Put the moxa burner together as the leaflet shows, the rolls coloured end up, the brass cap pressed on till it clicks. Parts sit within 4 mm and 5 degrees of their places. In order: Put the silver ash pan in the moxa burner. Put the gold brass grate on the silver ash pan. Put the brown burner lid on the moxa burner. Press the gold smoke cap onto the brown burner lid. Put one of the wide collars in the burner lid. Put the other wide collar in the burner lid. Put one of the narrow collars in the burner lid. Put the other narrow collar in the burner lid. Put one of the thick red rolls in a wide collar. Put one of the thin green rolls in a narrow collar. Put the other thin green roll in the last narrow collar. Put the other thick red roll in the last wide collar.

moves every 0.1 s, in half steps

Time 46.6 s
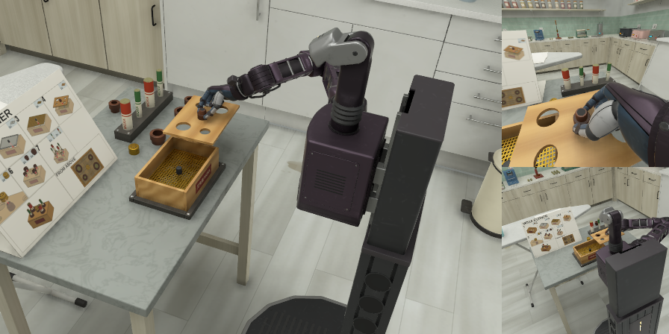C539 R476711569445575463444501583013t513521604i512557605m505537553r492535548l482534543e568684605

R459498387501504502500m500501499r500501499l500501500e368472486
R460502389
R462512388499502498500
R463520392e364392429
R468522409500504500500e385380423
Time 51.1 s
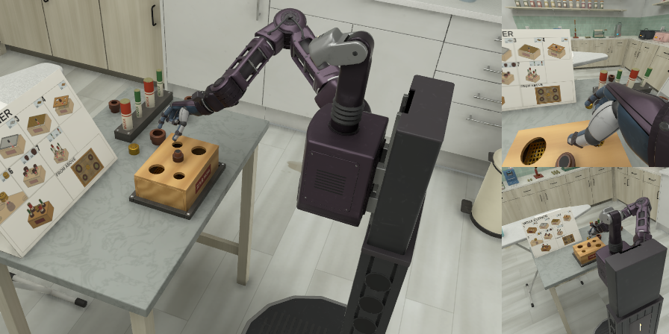C539 R452709546453577456432500573038t513505605i512574605m505537559r492534551l482533548e535654591

R421504570505466496500e499520507
R424526567506468498500r500500502l500500501e482534503
R431550562504472498500r500500502l500500501e467550499
R438566554504476498500e461560495
R444578547504478498500r500500502e457568490
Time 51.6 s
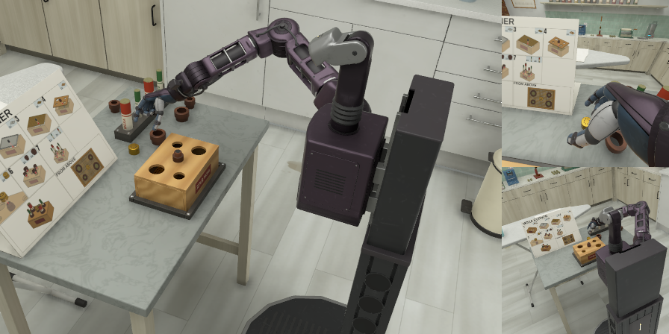C539 R436715561467579449416500555038t513505605i512574605m505536562r492534554l482533550e530663591

R448578541504480498500e460580488
R459570532504484500500e465582489
R471558525503488501500e476576490
R486536513e486546493
R494516502500498500500
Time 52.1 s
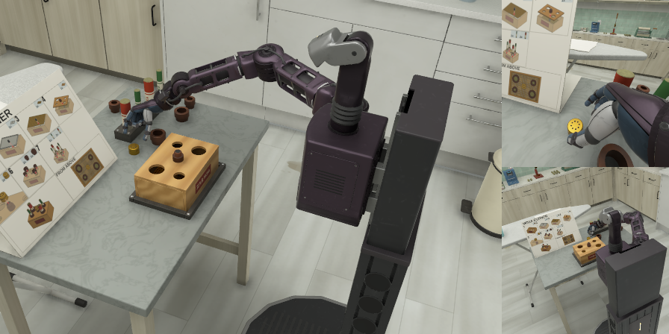C539 R426732570475581447409500542038t513505605i512574605m505536562r492534556l482533550e523680589

hold
hold
hold
R501516491t499503500i500496500
R500534485
